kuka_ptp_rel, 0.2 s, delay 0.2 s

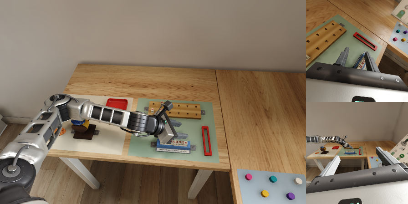R joints 5 26 54 141 -68 90 -29, 300 -252 289, 59 80 -7, 80 -57 18, 110. L joints 53 58 -62 115 -142 54 49, 539 202 75, 73 -22 -65, -24 -97 6, 48. Torso joints 323. Camera 259 -53 715, 33 53 -78, 83 -55 -3

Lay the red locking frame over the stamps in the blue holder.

L: PTP_REL {A1 1.88, A2 -6.12, A3 0.01, A4 -4.24, A5 -2.75, A6 8.15, A7 5.32}
